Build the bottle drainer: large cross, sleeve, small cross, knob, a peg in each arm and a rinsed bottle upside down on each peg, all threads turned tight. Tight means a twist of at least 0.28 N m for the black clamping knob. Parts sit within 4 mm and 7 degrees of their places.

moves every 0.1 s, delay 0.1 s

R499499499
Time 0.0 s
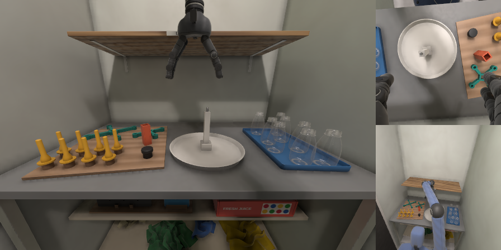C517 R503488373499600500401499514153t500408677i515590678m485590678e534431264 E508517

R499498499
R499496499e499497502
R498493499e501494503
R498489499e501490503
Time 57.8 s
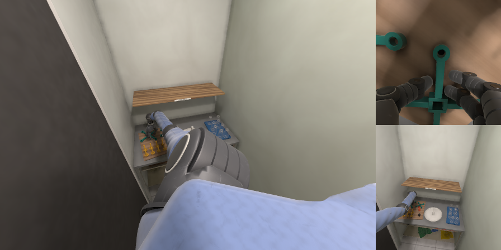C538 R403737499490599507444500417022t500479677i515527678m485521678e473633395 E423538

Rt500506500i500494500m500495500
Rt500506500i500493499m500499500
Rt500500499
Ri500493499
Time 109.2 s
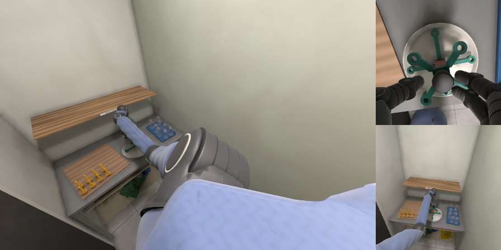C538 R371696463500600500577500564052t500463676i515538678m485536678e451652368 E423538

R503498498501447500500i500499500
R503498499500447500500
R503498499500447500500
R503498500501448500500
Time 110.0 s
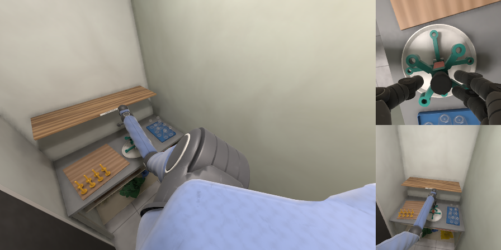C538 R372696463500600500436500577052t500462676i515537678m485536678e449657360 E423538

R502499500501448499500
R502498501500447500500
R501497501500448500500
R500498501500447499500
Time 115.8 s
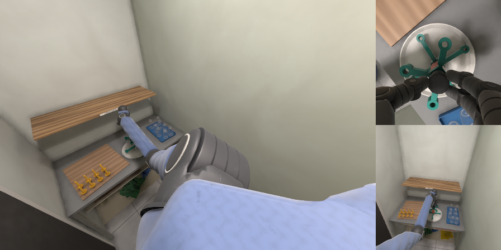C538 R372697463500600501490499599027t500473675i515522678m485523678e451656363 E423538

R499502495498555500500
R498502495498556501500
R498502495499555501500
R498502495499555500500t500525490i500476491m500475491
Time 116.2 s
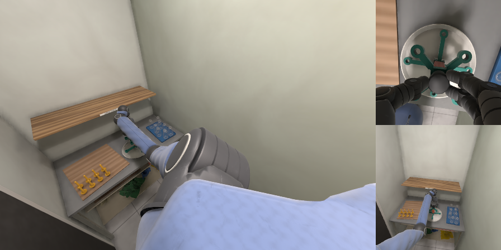C538 R372697463500600501568500573027t500473675i515522678m485523678e451652368 E423538

R498502495498555500500
R498502496498552501500
R498502496499542501500
R498502496499529501500e489497497
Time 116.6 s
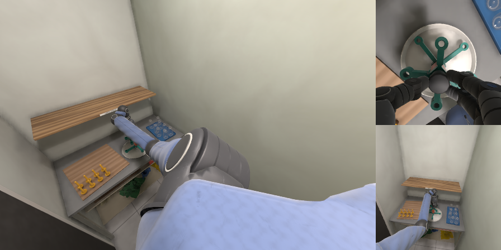C538 R372697464501600501600499502027t500474675i515522678m485523678e449646374 E423538

R498502495499514501500
hold
hold
R497499495t500522491i500479492m500479492
R497497495t500509497i500491497m500491497
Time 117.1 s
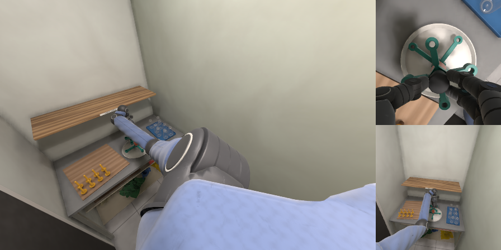C538 R372697464501600501599499483027t500473675i515522678m485523678e449645375 E423538

R498496495t500499500i500501500m500501500
R499497495500498501500t500498500i500501500m500501500
R499497495500487501500t500497500i500502500m500502500
R500497496500474501500t500496500i500501500m500503500
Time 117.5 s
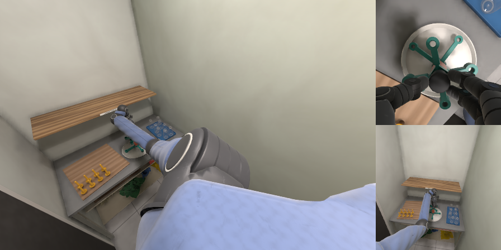C538 R372696463501600501599499484031t500472675i515526679m485526678e450645375 E423538

R500497497500460501500t500490501i500510499m500512500
R501498498500450500500t500492501i500510499m500511500
R502498498500446500500t500495501i500509499m500507500
R502498497501446500500i500502499
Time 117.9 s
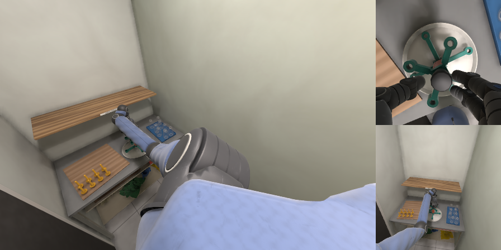C538 R372696463500600500592500539049t500464676i515535678m485535679e451649371 E423538

R502498498501446500500
R502498498500446500500i500498500
R502498499500446500500
R502498499501446500500
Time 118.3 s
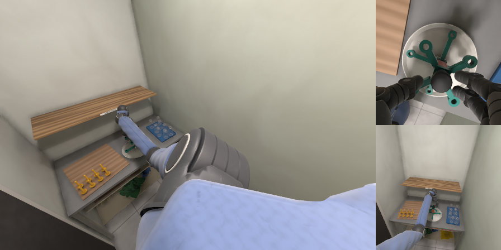C538 R372696462500600500532500595052t500462676i515537678m485537679e452655365 E423538

R502498498501447500500
R502497499500447500500
R502498500500446500500
R501498500501446500500
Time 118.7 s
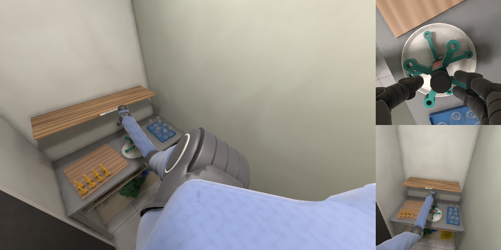C538 R373696462500600500451500587052t500462676i515537678m485537679e450657361 E423538

R502498500501446500500
R502497500500446500500
R501498499500448499500
R501498499500447499500
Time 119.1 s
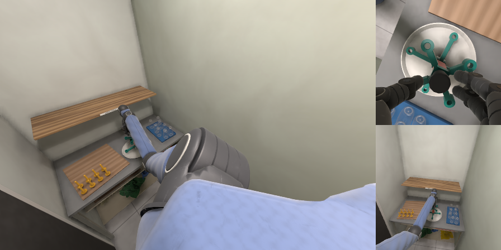C538 R373696463500600500402500522052t500462676i515537678m485537679e447657359 E423538

R501498500500446500500
R501497500500447500500
R500497500501447499500
R500497500501446499500
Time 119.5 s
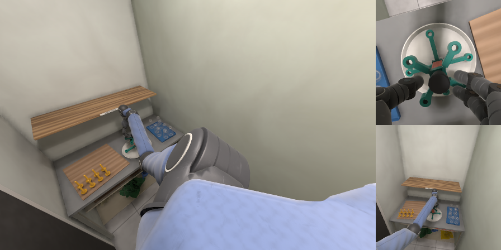C538 R373696463500600500424500435052t500462676i515537678m485537679e442653359 E423538

R501498500500446500500
R500498499500447500500
R500498499500446499500
R500497499500448499500
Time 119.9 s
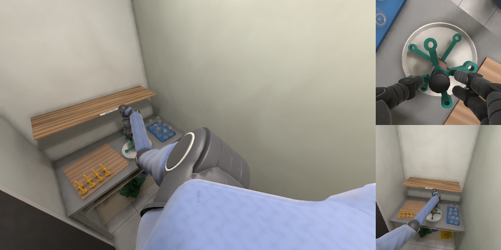C538 R372696463500600500497500400052t500462676i515537678m485537679e437648361 E423538

R500497499500457499500
R500497498500468499500e502491511
R501497498500483500500
R501497498500495500500
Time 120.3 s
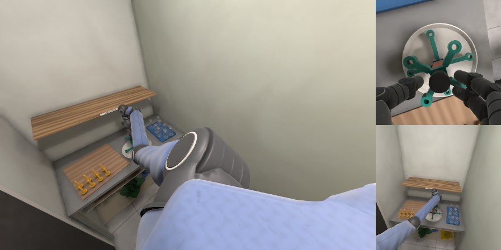C538 R372696463500600500551500414052t500462676i515537678m485537679e434645363 E423538

R501497498
hold
Rt500504500i500496500m500495499
R501498497t500505500i500495500m500494499
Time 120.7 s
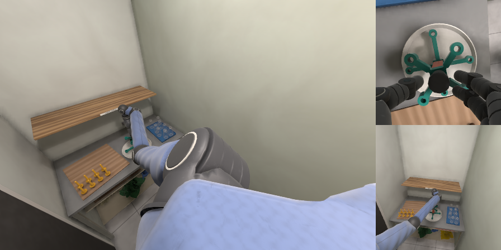C538 R372696463500600500555500416050t500463676i515536678m485536678e434645363 E423538

Rt500505500i500495500
R501498497t500505500i500495500m500495500
Rt500505500i500495500m500496500
Rt500505500i500495500m500496500
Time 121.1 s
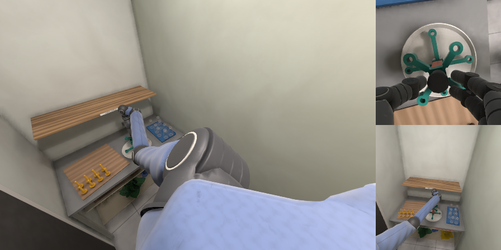C538 R372697463500600500555500416038t500469677i515529678m485529678e434645362 E423538

Rt500499500i500495500m500496500
Rt500499500i500495500m500496500
Ri500495500m500496500
Ri500495500m500496500
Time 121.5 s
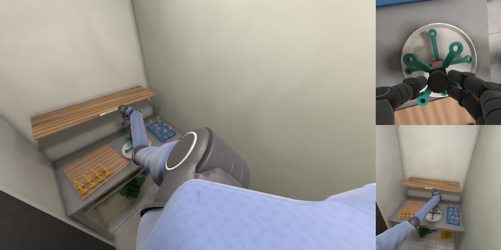C538 R372697463500600500555500416034t500469677i515524678m485525678e434645362 E423538

R501498498500502500500i500501500m500496500
R501498499500513500500t500501500i500499500m500501500
R501499499500527501500t500512497i500491498m500493498
R501500498500540501500t500522493i500483495m500485495
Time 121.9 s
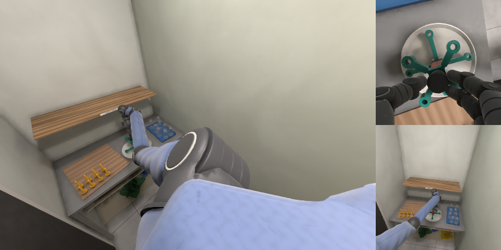C538 R372697463500600500536500407031t500470677i515523678m485524678e436647362 E423538

R501500498500551501500t500529488i500477491m500476491
R502501498500555501500m500478491
R502501498500557501500t500529488i500477491m500477491
R502501497500557500500
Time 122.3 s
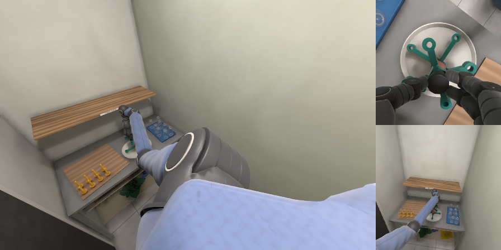C538 R372697463500600499466499406027t500472676i515521678m485523677e440651360 E423538

R502501497500556500500
R502501497500555500500
R502501496500557500500
R503501496500556500500
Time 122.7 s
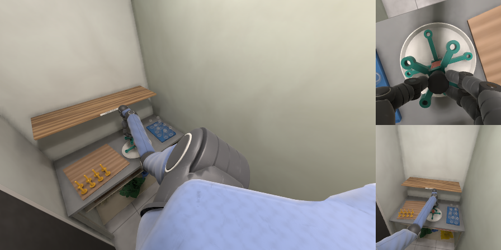C538 R372697463500600500406500465027t500472676i515521678m485523678e445656359 E423538

R503501495500556501500
R502501495500556501500
R502501495500556500500
R501501494499557500500i500476490m500475490
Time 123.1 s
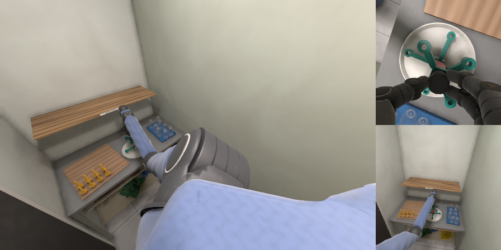C538 R373697463499600500412499548027t500473676i515522678m485524678e449658359 E423538

R501501495499556500500
R501501495499556500500
R501501495499556500500
R500502495498556500500
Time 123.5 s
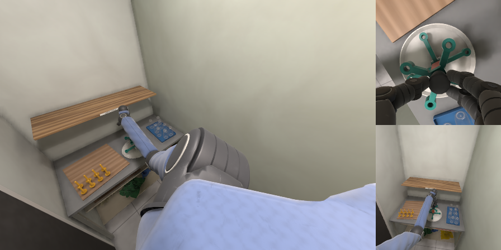C538 R372697463499600501480499598027t500474676i515523678m485525678e452657362 E423538

R500502495498556500500t500525490i500474490m500473490
R500502495499556500500
R500502495498556500500
R500502495498556500500
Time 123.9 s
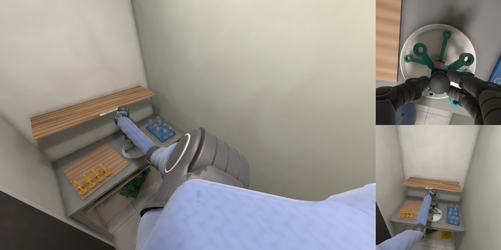C538 R372697463500600502562499579027t500474676i515523678m485524678e452653367 E423538

R500502495498554500500
R500502495498546501500
R500502494499534501500
R500502494499519500500
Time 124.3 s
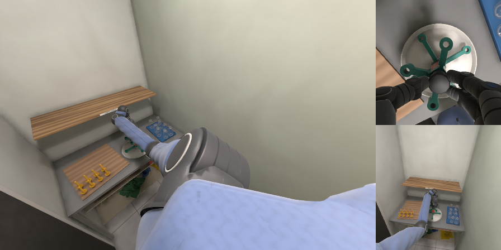C538 R372697463500600501599500516027t500474676i515523678m485524678e450648372 E423538

Rt500528488i500476491m500476492
hold
R500502494499500501500
hold
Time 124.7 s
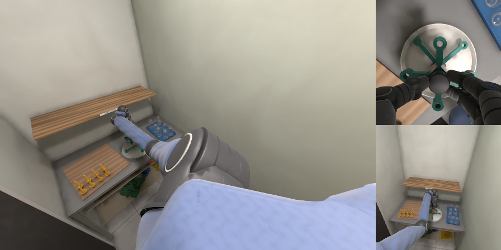C538 R372697463501600501600499505027t500474676i515523678m485524678e450646374 E423538

R499501494t500521492i500481494m500482494
R499499494t500507497i500493498m500494498
R499496494t500499500i500501500m500501500
Rt500498500i500502500m500502500
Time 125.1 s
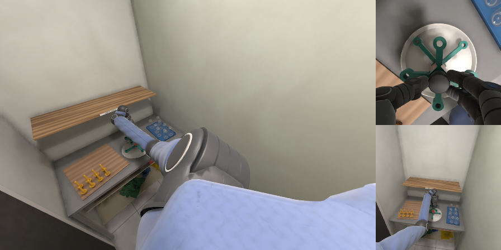C538 R372697463500600501600499505029t500473676i515523678m485525678e450646373 E423538

R500497494499497501500t500497500i500503500m500503500
R501497496500486500500t500496500i500502499m500503500
R501497497500473500500t500491500i500510499m500510500
R500497498500459500500i500510499
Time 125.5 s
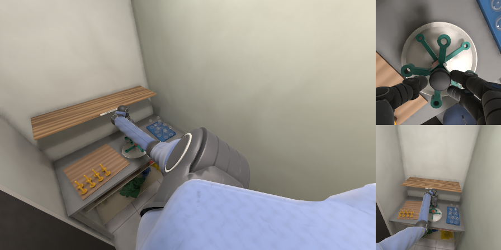C538 R372696462500600500597500526041t500467676i515532678m485530678e451648372 E423538

R501498499500448500500i500508499
R502498498500444500500i500502500
R502497498501443500500i500499500
R502498498501444501500
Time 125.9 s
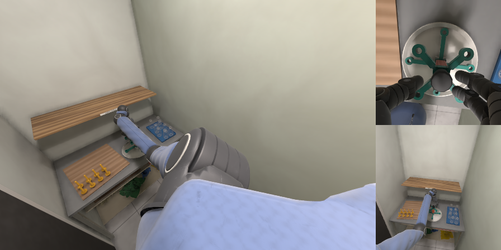C538 R372696462501600500554500584053t500462676i515538678m485536678e452652368 E423538

R502499498501444500500
R502497499501445500500
R502497499500444500500
R502498499500444500500
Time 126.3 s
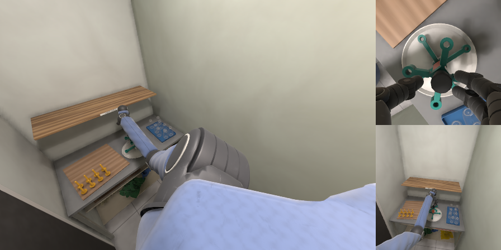C538 R372696462500600500471500596052t500462676i515537678m485536678e452657363 E423538

R502498499501444500500
R501498500501444500500
R501497500501444500500
R501498500500444499500
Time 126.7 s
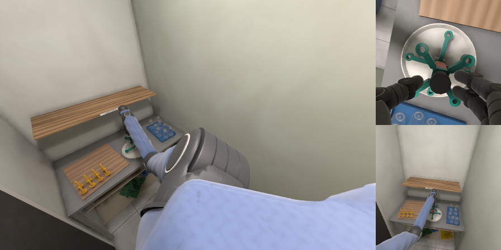C538 R373696462500600500404499529052t500462676i515537678m485536678e448658359 E423538

R502498500500444499500
R501498500500444500500
R501498499500444500500
R501498500501444499500
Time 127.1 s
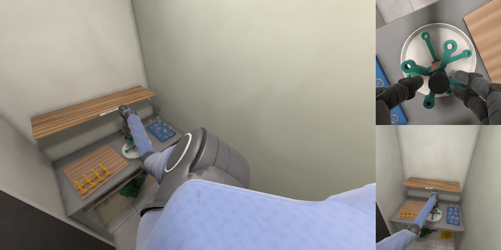C538 R373697463500600500411500454052t500462676i515537678m485536678e445656358 E423538

R500497500501444499500
R500497499500444499500
R500498499500444500500
R500498499500444500500
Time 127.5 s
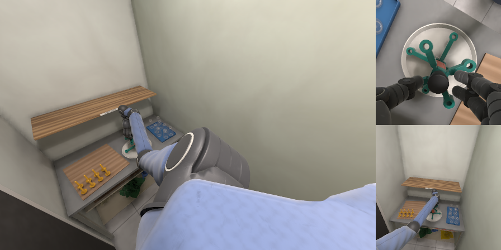C538 R373697463500600500478500402052t500462676i515537678m485536678e440652359 E423538

R500497499500446499500
R500497499500455499500
R501497498500467499500e501491511
R501497498500482500500
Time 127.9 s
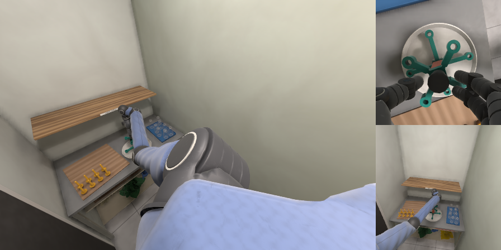C538 R372697463500600500555500417052t500462676i515537678m485536678e435646362 E423538

hold
hold
hold
R501498498t500504500i500496500m500495500
R501499498
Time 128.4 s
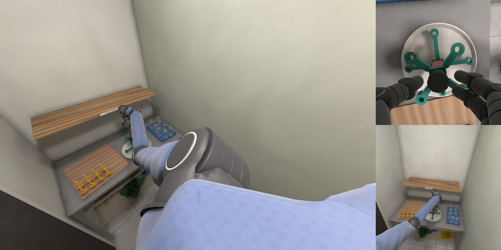C538 R372697463500600500559500420052t500462676i515537678m485536678e434646362 E423538

Rt500504500i500496500m500495500
Rt500504500i500496500m500495500
Rt500504500i500496500m500495500
Rt500504500i500496500m500495500
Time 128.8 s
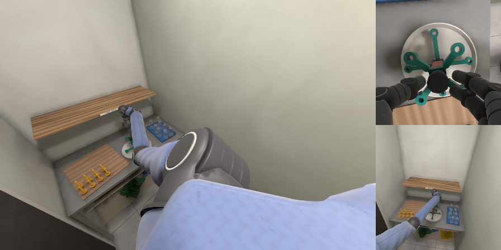C538 R372697463500600500559500419042t500467676i515533678m485530678e435646362 E423538

Rt500504500i500496500m500495500
Rt500499500i500496500m500495500
Ri500496500m500495500
R501497498500502500500i500496500m500499500
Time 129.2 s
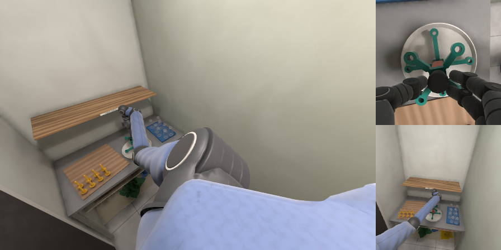C538 R372697463500600500559500419034t500469676i515527678m485524678e435646362 E423538

R501498498500513500500i500496500m500501500
R501499498500527500500i500496501
R501500498500541501500i500496501
R501499499500550501500i500501500m500499500
